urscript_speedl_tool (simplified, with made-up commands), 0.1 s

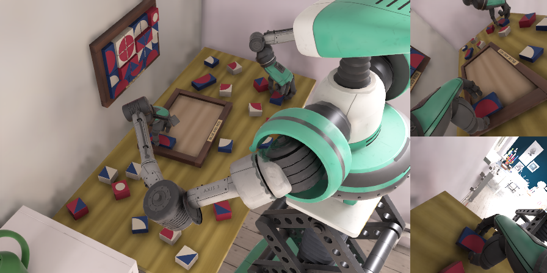R 282 1023 1217, 0 100 0, 90 0 -43, 41, tips 15 17 124, 24 73 126, 6 73 126, -10 40 66, -21 39 59. L -129 997 974, -1 100 0, -34 -1 -94, 50, tips 15 -14 125, 24 -78 126, 6 -79 126, -10 -42 56, -22 -41 51. Base. Camera 1045, 1 72 70, 100 -1 0

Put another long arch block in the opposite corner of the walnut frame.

right: speedl(in_tool([-0.007, -0.003, -0.024, 0.00, 0.00, 0.00]), a=5)
right: rq_move(190)
right: set_thumb([0.005, 0.054, -0.006])
right: set_index([-0.005, -0.027, -0.002])
right: set_middle([0.000, -0.021, 0.000])
right: set_ring([0.000, 0.000, -0.011])
right: set_little([-0.001, 0.000, -0.010])
left: speedl(in_tool([0.052, 0.068, -0.027, 0.02, 0.04, 0.13]), a=5)
left: rq_move(105)
left: set_thumb([0.000, 0.000, 0.000])
left: set_index([0.000, 0.000, 0.000])
left: set_middle([0.000, 0.000, 0.000])
left: set_ring([0.000, -0.003, 0.016])
left: set_little([-0.001, 0.001, 0.016])
set_base([0.000, 0.000, 0.00])
